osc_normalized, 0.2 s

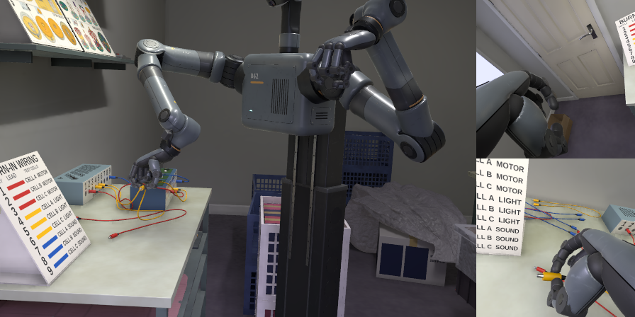R 484 -154 972, 29 19 -94, 39 -92 -6, 0, tips 16 34 107, 25 54 109, 6 45 63, -14 43 56. L 392 441 1298, 20 -2 -98, -97 11 -20, 10, tips 18 -28 107, 26 -65 109, 6 -44 75, -13 -40 67. Base. Camera 1233 1112 1307, -66 -74 -16, -75 66 4

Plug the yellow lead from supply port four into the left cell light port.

[-0.266, -0.187, 0.058, 0.022, -0.009, -0.285, 1.00, 0.000, 0.000, 0.000, 0.000, 0.000, 0.000, 0.000, 0.000, 0.000, 0.000, 0.000, 0.000, 0.000, 0.000, 0.000, 0.000, 0.000, 0.000, 0.79, 0.000, 0.000, 0.000, 0.000, 0.000, 0.000, 0.000, 0.000, 0.000, 0.000, 0.000, 0.000, 0.000, 0.000, 0.000]
